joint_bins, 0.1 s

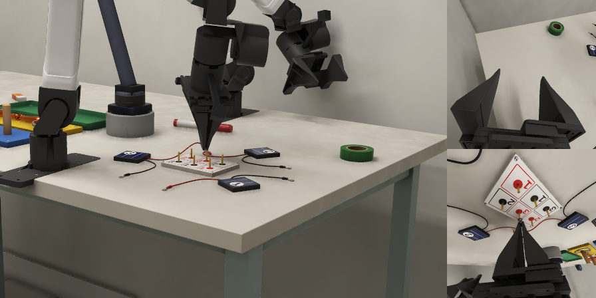R joints 37 5 117 63 70 -104, 266 -125 38, -27 22 -94, -65 -76 1, 3. L joints -51 -25 154 37 35 102, 301 336 107, 72 -41 -56, -53 -84 -8, 75. Camera 953 -1208 333, -50 83 -23, 85 52 2

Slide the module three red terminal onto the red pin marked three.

128 129 128 128 128 128 0 128 128 128 128 128 128 255
